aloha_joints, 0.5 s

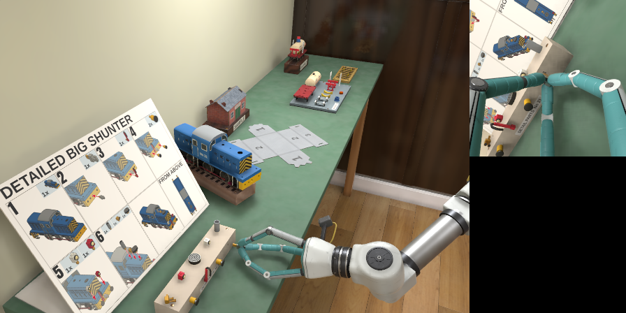R joints 3 35 -62 93 -72 -53 -68, 531 -118 30, 97 3 -23, -23 -1 -97, 3, tips 0 -10 199, 6 3 199, -5 2 199. Torso joints 457. Base. Camera 241 507 676, 39 -77 -51, -89 -45 1
[0.060, 0.611, -1.076, 1.632, -1.252, -0.924, -1.192, 0.01, 0.000, -0.010, 0.199, 0.006, 0.003, 0.199, -0.005, 0.002, 0.199, 0.457, 0.000, 0.000, 0.000]

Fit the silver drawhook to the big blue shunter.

[-0.021, 0.735, -0.976, 1.725, -1.215, -1.022, -1.155, 0.00, 0.000, -0.008, 0.199, -0.006, 0.001, 0.195, 0.007, 0.000, 0.195, 0.457, 0.000, 0.000, 0.000]
